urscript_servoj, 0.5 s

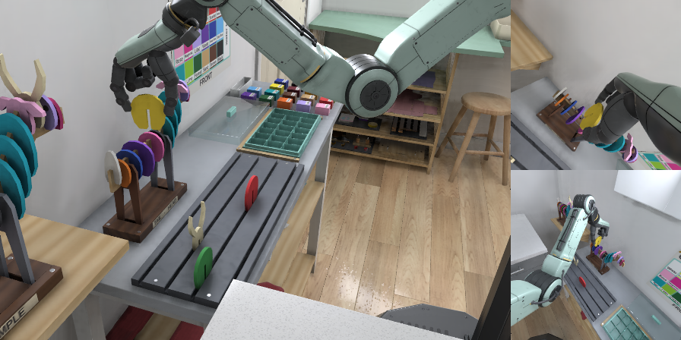R joints -25 42 88 -17 -94 9, 738 250 238, 3 -13 -99, 99 12 1, 39, tips 20 16 149, 20 95 150, 8 54 76, -13 51 68. Torso joints 659. Base. Camera 343 1002 580, 21 -84 -50, -97 -26 3
servoj([-0.4345, 0.7255, 1.5339, -0.2966, -1.6444, 0.1506])
rq_move(168)
set_thumb([0.020, 0.016, 0.149])
set_index([0.020, 0.095, 0.150])
set_middle([0.008, 0.054, 0.076])
set_ring([-0.013, 0.051, 0.068])
set_torso([0.659])
set_base([0.000, 0.000, 0.0000])

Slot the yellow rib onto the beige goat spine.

servoj([-0.4767, 0.7889, 1.2772, -0.4261, -1.5277, 0.4028])
rq_move(201)
set_thumb([0.020, 0.027, 0.148])
set_index([0.021, 0.085, 0.149])
set_middle([0.008, 0.053, 0.076])
set_ring([-0.013, 0.052, 0.068])
